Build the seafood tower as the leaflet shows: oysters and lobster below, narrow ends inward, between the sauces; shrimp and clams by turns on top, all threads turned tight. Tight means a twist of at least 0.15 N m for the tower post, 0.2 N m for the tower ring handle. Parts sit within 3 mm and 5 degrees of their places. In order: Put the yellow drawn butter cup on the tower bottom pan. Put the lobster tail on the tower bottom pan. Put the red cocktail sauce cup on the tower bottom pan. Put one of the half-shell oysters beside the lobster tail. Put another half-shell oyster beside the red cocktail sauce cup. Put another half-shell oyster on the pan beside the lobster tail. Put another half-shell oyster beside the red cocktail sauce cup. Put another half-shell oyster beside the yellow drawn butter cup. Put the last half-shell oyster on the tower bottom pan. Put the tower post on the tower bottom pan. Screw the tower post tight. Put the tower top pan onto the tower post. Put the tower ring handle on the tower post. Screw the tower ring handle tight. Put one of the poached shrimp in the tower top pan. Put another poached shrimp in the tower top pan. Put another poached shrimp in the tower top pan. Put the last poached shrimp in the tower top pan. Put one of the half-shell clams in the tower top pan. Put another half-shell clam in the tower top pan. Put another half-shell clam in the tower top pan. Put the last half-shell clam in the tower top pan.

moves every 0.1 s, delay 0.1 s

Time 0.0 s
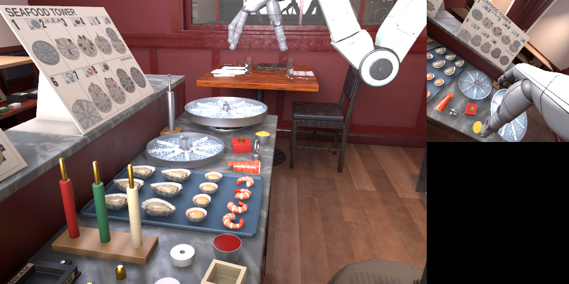C521 R531523491500600500403500523115t519487648i527625649m505626650r484626645e610537483

hold
Rm500498500
Ri497500500m500477498r500488501
Ri495500500m501448482r500451492
Ri493500499m502436455r502430465
Rm502454450r503441438
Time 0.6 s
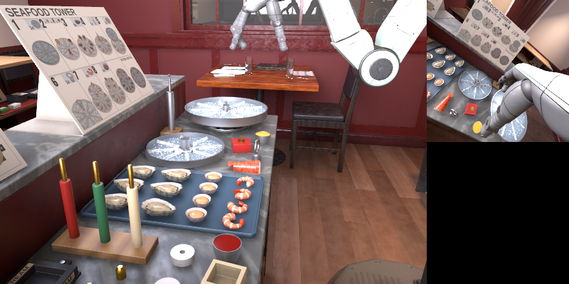C521 R531523491500600500403500523098t519487648i523624649m506585640r483591643e610537483

Rm502480465r504473445
Rm501496486
Rm500498492r500500491
Ri500501500m500500494
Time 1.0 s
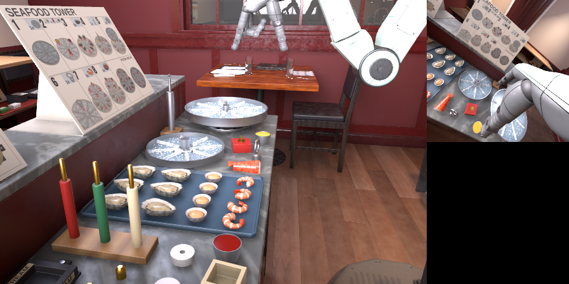C521 R531523491500600500403500523081t520487647i520621650m508553595r487549581e610537483

Rt500503501i500497500
R500500501t500507501i500494500
R500504504t500510501i500491500
R500512508t500511500i500490500
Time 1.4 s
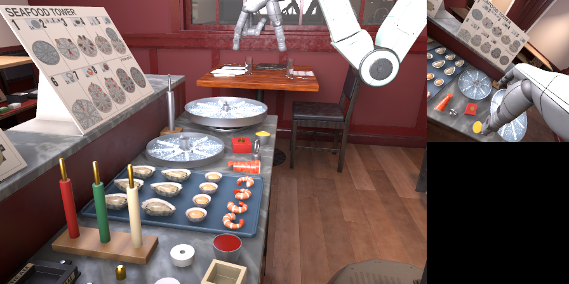C521 R531523491500600500403499523073t520492649i520615650m508553590r487548580e610537483

R502522511t500510500i500490500
R503531514t500510500i500490500
R504539515500499501500t500511500i500490500
R506543515t500511500i500495500
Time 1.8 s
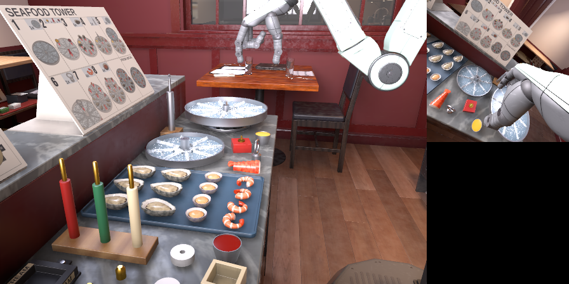C521 R531534496500600500403500523053t520505649i520603650m508553590r487548580e617540484

R508545514t500510500i500495500
R509546512t500501500i500496500
R510547511501499501500t500509499i500486499m500500497r500500497
R511547509t500501500i500499500m500499500r499500500
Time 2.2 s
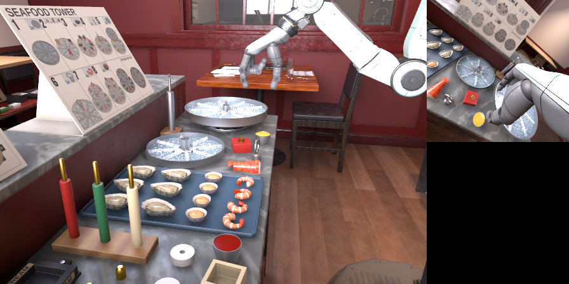C521 R535554502499600500402500522041t520514649i520596650m508553590r487548580e633544482

R511547508t500504500i500498500r500500501
R510546507500500501500t500498500i500506500m500500502
R508542505t500499500
R506536503
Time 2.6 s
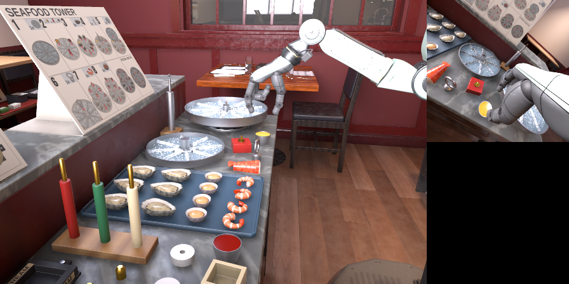C521 R539575506499600500402499521036t520518649i520594650m508552590r487548580e647545479

R504527502
R502517501
R501508500
hold
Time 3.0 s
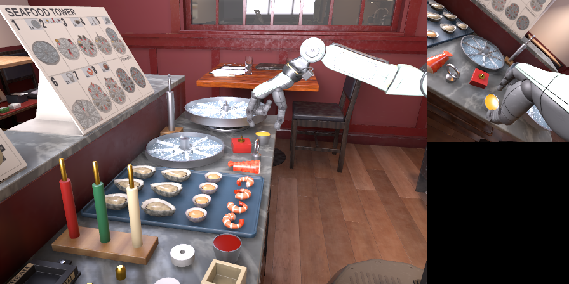C521 R541585506499600500402499521038t520517649i520596650m508552590r487548580e652545477

R500500500
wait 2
R499503500
R499507501
R499511501
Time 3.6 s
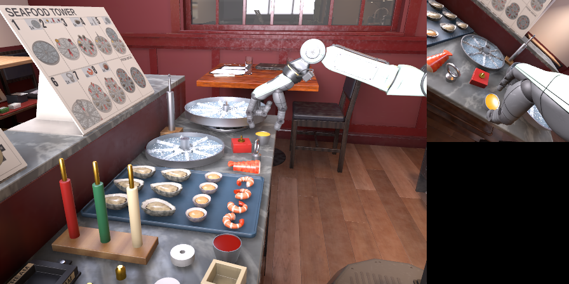C521 R541586506498600500402498521038t520517649i520596650m508552590r487548580e652545477

R499514501
R500514501
R500512501
R500508500
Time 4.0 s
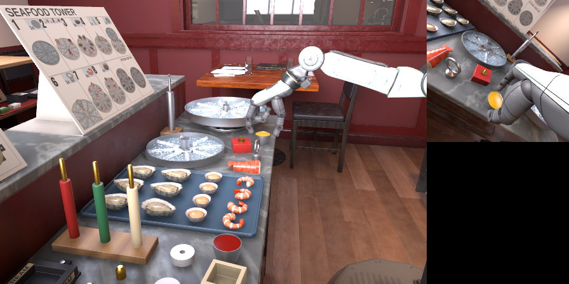C521 R540592507498600500402498521038t520517649i520596650m508552590r487548580e652545477

R500505500
hold
hold
Rt500502500i500498500
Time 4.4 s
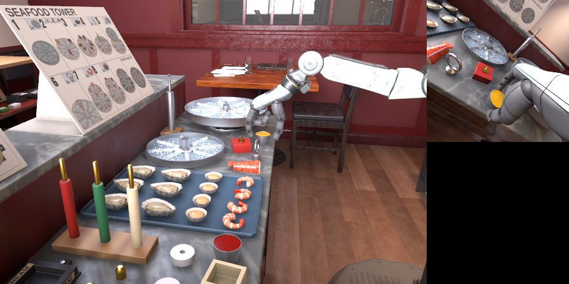C521 R540594507498600500402498521038t520517649i520596650m508552590r487548580e653545477

Rt500505500i500495500
Rt500505500
Rt500504500i500496500
Rt500504500i500496500
Ri500496500
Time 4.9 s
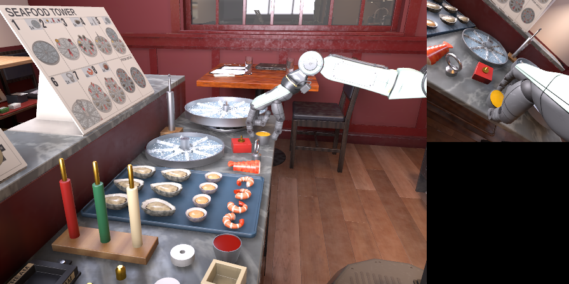C521 R540594507498600500402498521031t520522649i520591650m508552590r487548580e653545477

Rt500503500i500496500
Rt500501500i500499500
Rt500505499i500495499m500500497r500500498
Rt501508499i501492499m500499496r500500496
hold
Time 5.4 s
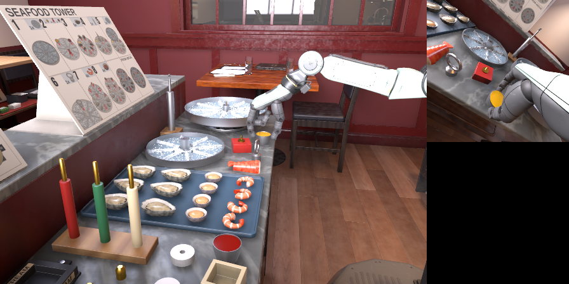C521 R540594507498600500402498521027t520524649i520588650m508552588r487549579e653545477

Rt501509499i501492499m500500496r500500496
Rt500509499i500492499m500500496r500500497
Rm500500496r500500497
Rm500500496r500500497
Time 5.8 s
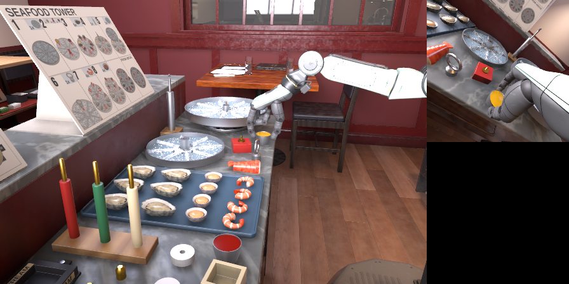C521 R540594507498600500402498521026t520525649i520588650m508552583r487549574e653545477

R500499500
R500492500i501491499m500500496r500501497
R499483500
R496470502500501500500m500501497r500501497
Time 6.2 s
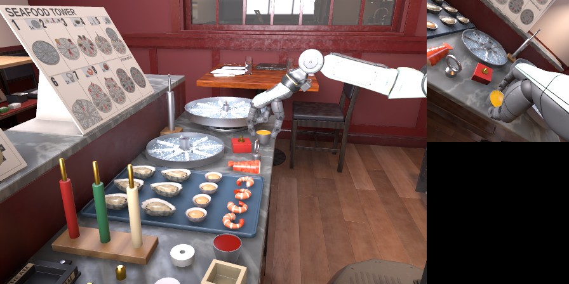C521 R540592507498600500402498521026t519525649i519588650m508552579r487549571e653545477

R491460505
R483460509500502500500m500502498r500501498
R475467513
R464475519500502500500r499502499
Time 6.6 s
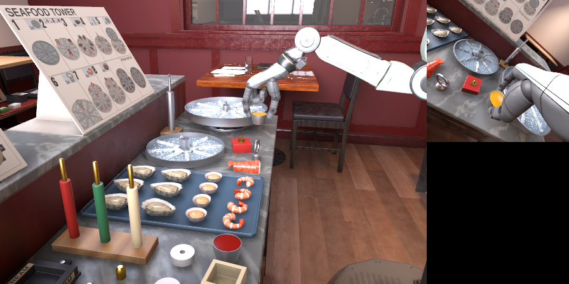C521 R535576510498600500403498524027t519525649i519588650m508554576r487550568e646545479

R455483524500502499500
R449493527500502499500
R447501528500503500500
R449507527
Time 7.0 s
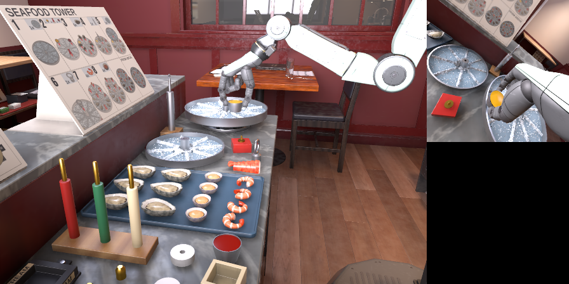C521 R515571520499600500404499527027t519525649i519588650m508554575r486552567e625541487

R455510523501502501500
R469509516501502502500
R482506510
R492503504
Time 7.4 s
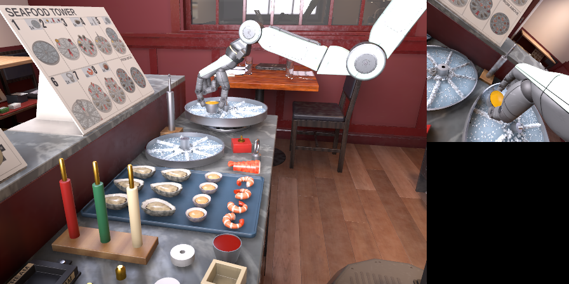C521 R498574529499600500404499529027t519525649i519588650m508554575r486552567e608534494

hold
hold
hold
hold
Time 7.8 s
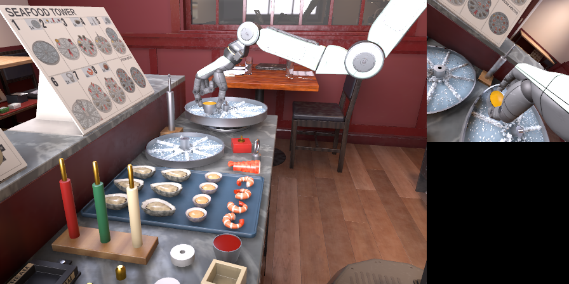C521 R496575530498600501404498529027t519525649i519588650m508554575r486552567e607534495

R500502500
R500504500
R500507500
R500509500
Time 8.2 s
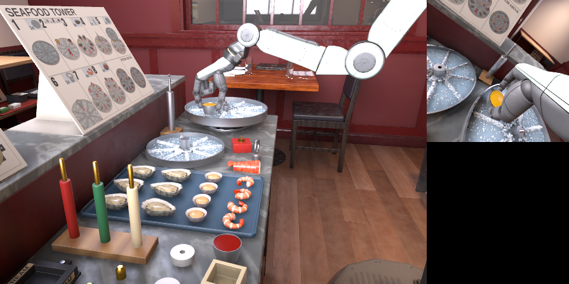C521 R496576530498600501404498529027t519525649i519588650m508554575r486552567e607534495

R501510500
R500509500
R500505500
R500503500t499506499i501493499
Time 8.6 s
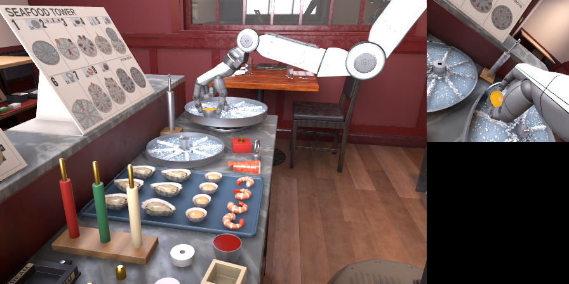C521 R496580530498600501404498529027t519525649i519588650m508554575r486552567e607534495

Rt500502500i501498500
Rt500499500i500501500
hold
Ri500501500
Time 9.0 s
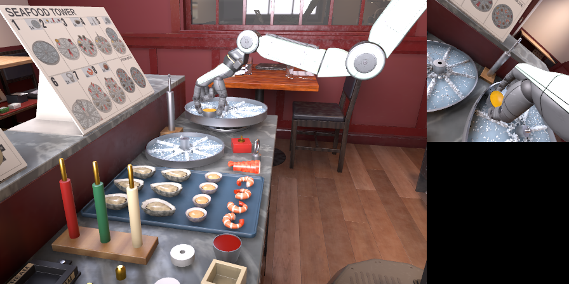C521 R496581530498600501404498529029t519523649i519589650m508554575r486552567e607534495

Rt500499500i500501500
Rt500497500i500503500
hold
Ri500501500m500499503r500499503
Rm500499507r500499506
Rr500499506
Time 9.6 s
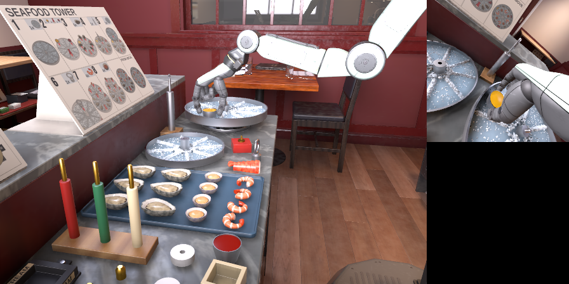C521 R496580530498600501404498529033t519520649i519592650m508554576r486552568e607534495

Rm500500507r500499507
Rm500500507r501499505
Rm500499506r501498505
hold
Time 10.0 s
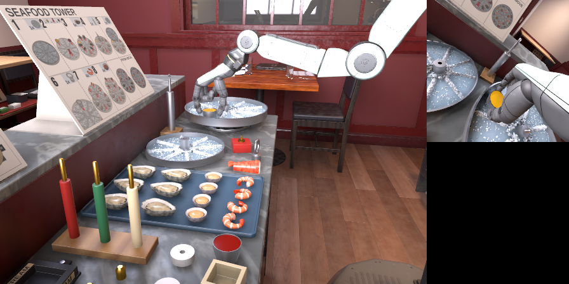C521 R496580530498600501404498529033t519520649i519592650m508553586r486550576e607534495

R500499500m500500502r500499502
R500494500e499494500
R500487500e500486500
R500480500e500480500
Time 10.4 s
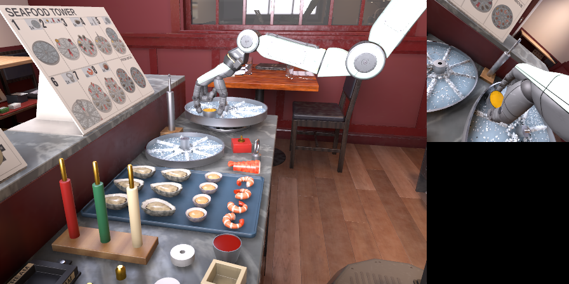C521 R496579530498600501404498529033t519520649i519592650m508552589r487548579e607533495

R501479499e500479500
R501483499e500482500
R500491500e500489500
hold
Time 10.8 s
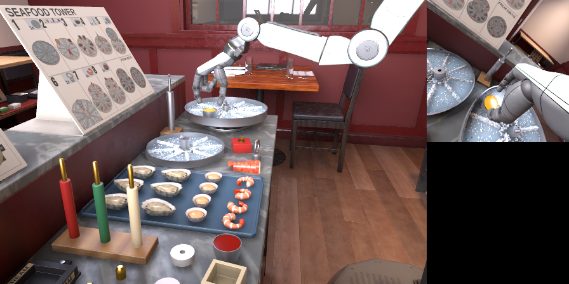C521 R496571530498600501404498529033t519520649i519592650m508552589r487548579e607525494

hold
hold
hold
R500499499500501500500t500501500i500499500
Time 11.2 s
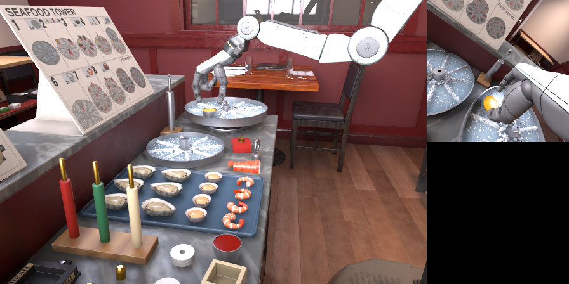C521 R496570530498600501404498529033t519520649i519592650m508552589r487548579e607524495

R500497495500503500500t500504500i500495500
R499495489501505499500t500503500i500497500
R497496475501511499500t501507499i501493499m500500498r500500498
R495499462502516499500t500502500i500498500m500500501r500500501
